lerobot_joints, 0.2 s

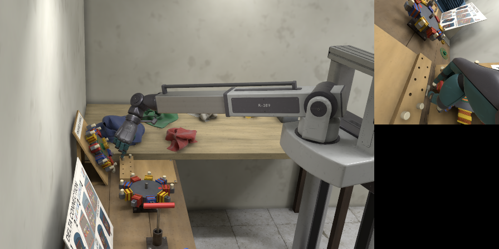R joints 50 77 290 40 -78 -120, 626 -500 76, 21 -14 -97, 55 83 0, 9, tips 15 28 122, 15 67 123, 6 36 87, -8 31 79, -18 32 71. Torso joints 715. Base. Camera 1131 1182 986, -39 -83 -40, -91 40 7
{"j1.pos": 49.7, "j2.pos": 76.8, "j3.pos": 289.9, "j4.pos": 40.3, "j5.pos": -78.1, "j6.pos": -120.2, "grip.pos": 9, "thumb_x.pos": 15.1, "thumb_y.pos": 27.7, "thumb_z.pos": 121.8, "index_x.pos": 15.4, "index_y.pos": 66.7, "index_z.pos": 122.8, "middle_x.pos": 6.0, "middle_y.pos": 36.0, "middle_z.pos": 86.5, "ring_x.pos": -8.4, "ring_y.pos": 31.4, "ring_z.pos": 78.6, "little_x.pos": -18.4, "little_y.pos": 32.1, "little_z.pos": 70.6, "t1.pos": 715.0, "forward.pos": 0.0, "left.pos": 0.0, "turn_left.pos": 0.0}

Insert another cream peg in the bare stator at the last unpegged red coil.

{"j1.pos": 51.7, "j2.pos": 76.2, "j3.pos": 301.6, "j4.pos": 40.7, "j5.pos": -76.1, "j6.pos": -118.8, "grip.pos": 9, "thumb_x.pos": 15.1, "thumb_y.pos": 28.4, "thumb_z.pos": 121.4, "index_x.pos": 15.5, "index_y.pos": 67.1, "index_z.pos": 122.4, "middle_x.pos": 6.0, "middle_y.pos": 36.8, "middle_z.pos": 86.4, "ring_x.pos": -8.4, "ring_y.pos": 31.3, "ring_z.pos": 78.4, "little_x.pos": -18.2, "little_y.pos": 32.6, "little_z.pos": 71.3, "t1.pos": 715.0, "forward.pos": -0.1, "left.pos": 0.2, "turn_left.pos": 0.0}
